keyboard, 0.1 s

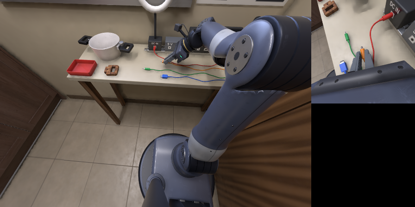R 58 383 499, -64 74 18, 27 0 96, 11. Base. Camera 1228, 0 86 51, 100 0 0

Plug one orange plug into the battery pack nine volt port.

> d1 r1 w3 e4 x11
